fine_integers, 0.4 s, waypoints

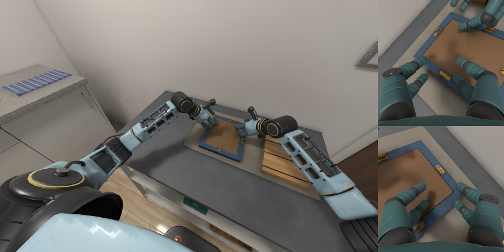R 650 -10 58, 54 46 -71, 77 -61 19, 50, tips 19 -33 131, 19 33 131, -19 33 131, -19 -32 131. L 602 140 79, 54 -46 -71, -77 -61 -19, 50, tips 19 33 131, 19 -33 131, -19 -33 131, -19 33 131. Base. Head 26 46. Camera 126 36 530, 62 30 -72, 44 -90 0
64999,-998,5821,-24330,-13034,-11201,5037,1857,-3322,13105,1857,3334,13109,-1857,3277,13110,-1857,-3194,13111,60249,13956,7890,24341,-13057,11152,4989,1863,3306,13078,1857,-3303,13074,-1857,-3348,13090,-1857,3276,13078,0,0,0,4519,8011

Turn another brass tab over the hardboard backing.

64974,-977,5649,-24324,-13047,-11207,5054,1857,-3319,13150,1857,3430,13146,-1857,3370,13147,-1857,-3694,13200,63391,16233,6203,24385,-13029,11219,4951,1863,3291,13075,1857,-3275,13071,-1857,-3439,13049,-1857,3291,13088,-2,-4,6,4510,8009
